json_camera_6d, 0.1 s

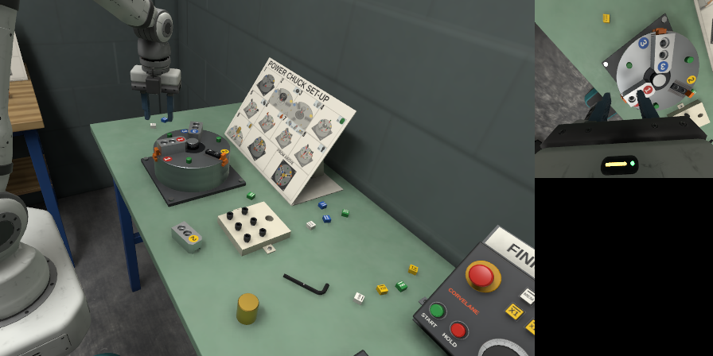R -282 -164 923, -12 81 58, 99 7 11, 47. Base. Camera 1474, 12 -81 -58
{"arm": {"position": [-0.282, -0.164, 0.923], "rotation": [-0.047, -0.587, 0.808, 0.992, 0.068, 0.107], "gripper": 0.047}, "base": [0.000, 0.000, 0.000]}

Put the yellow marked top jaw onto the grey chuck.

{"arm": {"position": [-0.281, -0.163, 0.924], "rotation": [-0.047, -0.587, 0.808, 0.992, 0.069, 0.108], "gripper": 0.047}, "base": [-0.014, 0.000, 0.000]}
